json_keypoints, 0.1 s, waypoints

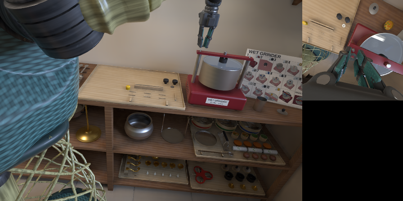R 841 -180 327, 0 0 -100, 65 -76 0, 20. Base. Camera -119 -574 581, 69 49 -54, 63 -77 10
{"arm": {"points": [840.9, -179.8, 446.8, 827.9, -165.1, 326.7, 853.8, -195.1, 326.8]}, "base": [0.0, 0.0, 0.000]}

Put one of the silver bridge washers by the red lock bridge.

{"arm": {"points": [849.1, -172.1, 430.3, 836.2, -158.6, 310.2, 861.5, -186.7, 310.3]}}
